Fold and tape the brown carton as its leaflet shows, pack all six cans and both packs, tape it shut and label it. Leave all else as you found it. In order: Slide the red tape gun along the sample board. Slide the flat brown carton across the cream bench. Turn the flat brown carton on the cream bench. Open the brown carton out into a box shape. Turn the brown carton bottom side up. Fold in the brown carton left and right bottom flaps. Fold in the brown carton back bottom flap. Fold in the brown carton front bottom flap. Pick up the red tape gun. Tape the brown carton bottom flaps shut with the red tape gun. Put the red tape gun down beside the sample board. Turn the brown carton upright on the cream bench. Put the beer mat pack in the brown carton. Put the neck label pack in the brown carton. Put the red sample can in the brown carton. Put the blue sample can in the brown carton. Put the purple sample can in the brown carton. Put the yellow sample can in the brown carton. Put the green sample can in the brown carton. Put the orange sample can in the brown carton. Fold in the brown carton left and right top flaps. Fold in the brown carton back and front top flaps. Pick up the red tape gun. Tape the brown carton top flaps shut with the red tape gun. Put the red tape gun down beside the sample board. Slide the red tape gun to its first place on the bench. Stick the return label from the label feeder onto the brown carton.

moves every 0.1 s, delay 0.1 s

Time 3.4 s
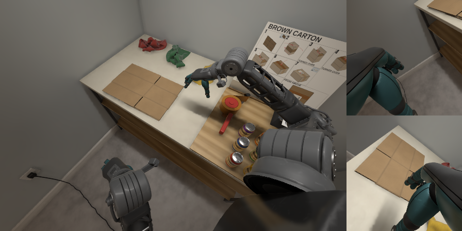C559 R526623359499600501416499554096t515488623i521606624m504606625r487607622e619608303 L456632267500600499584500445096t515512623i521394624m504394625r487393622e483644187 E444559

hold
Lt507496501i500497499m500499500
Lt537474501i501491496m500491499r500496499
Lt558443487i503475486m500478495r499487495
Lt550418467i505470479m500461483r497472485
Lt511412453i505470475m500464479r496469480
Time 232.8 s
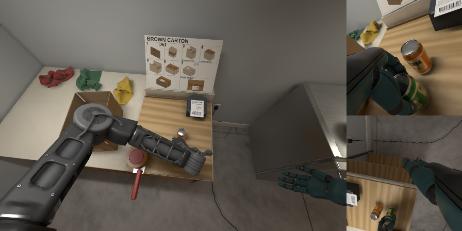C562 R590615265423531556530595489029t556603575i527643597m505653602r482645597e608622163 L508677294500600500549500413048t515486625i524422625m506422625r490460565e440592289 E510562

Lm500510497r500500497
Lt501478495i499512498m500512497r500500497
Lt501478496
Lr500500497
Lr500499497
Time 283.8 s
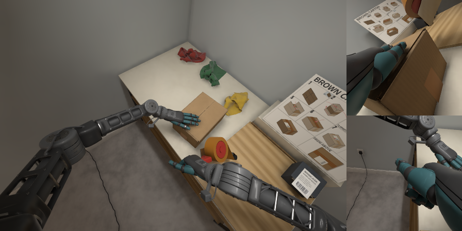C562 R514638266456586473462509592000t566595579i522546576m505545574r488547576e622610209 L510678328535594499407535508029t556396575i527357597m504347602r483355597e410610276 E510562

R533466540504508512500i500499496m500500496 Lm499521519
R532470546504507512500
R532472550505507512500
R531472552505508512500 Lm498521518r500503503
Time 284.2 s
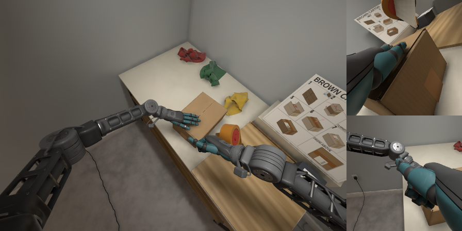C562 R525627282440577481470500595000t566595579i522546575m505545574r488547576e628601206 L510678328535594499407535508030t556396575i527357597m504346602r483355597e410610276 E510562

R531472552504508512500 Li498506507m498520518
R531472551504508512500m500500495e498500510
R530473552505508513500e495504513 Lr500503504
R528474553505508512500r500500496 Li498506507m499520518
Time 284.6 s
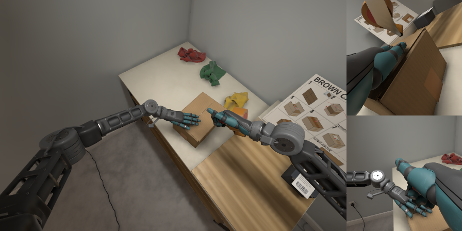C562 R539613307422562493483489598000t566595579i522545575m505544573r488547576e627602209 L510678328535594499407535508030t556396575i527356597m504346601r482355597e410610276 E510562

R521476555504508512500 Li498507507
R514479558504508513500 Lm499520517
R508482560504509513500r500500496 Li498508508
R504483562505509513500 Li498507507m498521517
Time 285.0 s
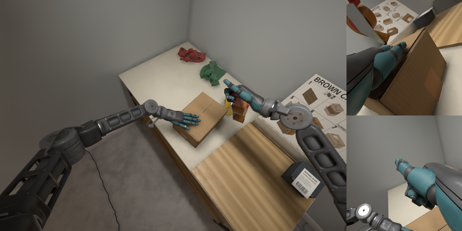C562 R545604331411545505497483599000t566595580i522545575m505544573r488546575e618609222 L510678328535594499407535508030t556396575i527356597m504346601r482355597e410610276 E510562

R501483563505509513500 Lm499522518
R500484563505509514500r500500496e464507542
R499486557504508512500 Li499507507
R500488549503507510500
